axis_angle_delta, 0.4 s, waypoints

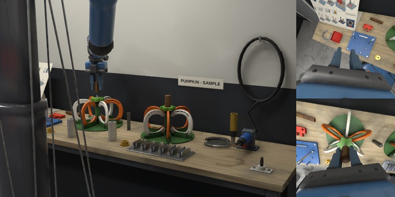R 562 82 184, 2 0 -100, 13 -99 0, 27. L 372 417 320, 46 32 -83, 4 -94 -34, 28. Base. Camera -1178 -846 544, 91 35 -21, 36 -93 -1

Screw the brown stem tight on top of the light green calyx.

right position: 0.0 0.0 -0.9; gripper: 0.0
left position: 0.0 0.0 0.0
base: 0.0 0.0 0.0
